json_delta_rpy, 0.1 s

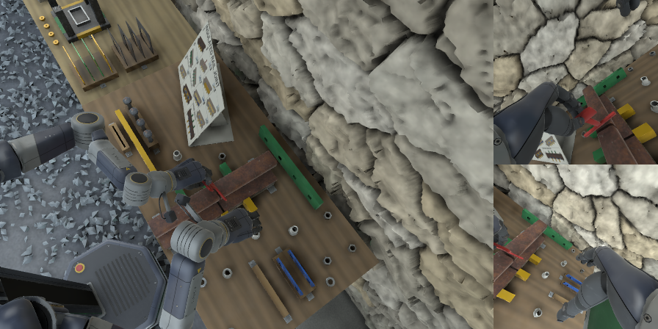R 552 -234 387, 0 0 -100, 100 0 0, 96, tips 15 -12 123, 21 106 124, 4 106 125, -13 107 122, -28 104 102. L 568 -48 296, 34 0 -94, -94 4 -34, 1, tips 16 -37 125, 24 -54 125, 9 -51 124, -10 -43 56, -22 -41 51. Base. Camera 419 -393 1286, 27 30 -91, 83 -56 7

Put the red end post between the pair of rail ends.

{"left": {"position": {"x": -0.6, "y": 1.1, "z": -3.3}, "rotation": {"roll": 0.7, "pitch": 0.1, "yaw": -2.0}, "grip": 0.00}}
